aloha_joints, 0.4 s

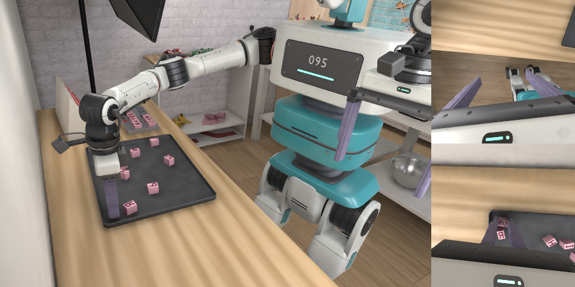R joints 75 22 -74 54 -107 90 49, 603 -200 28, 0 0 -100, -32 -95 0, 27. L joints 105 63 -71 132 118 -108 77, 290 241 255, 0 0 -100, 4 -100 0, 128. Torso joints 389. Base. Camera 810 375 530, -60 -64 -48, -75 66 6
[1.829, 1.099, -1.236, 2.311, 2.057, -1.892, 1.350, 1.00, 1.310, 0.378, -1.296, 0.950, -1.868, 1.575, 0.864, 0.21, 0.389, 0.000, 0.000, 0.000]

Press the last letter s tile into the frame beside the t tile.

[1.829, 1.099, -1.235, 2.312, 2.058, -1.892, 1.350, 1.00, 1.338, 0.389, -1.287, 0.971, -1.855, 1.610, 0.871, 0.00, 0.389, 0.000, 0.000, 0.000]
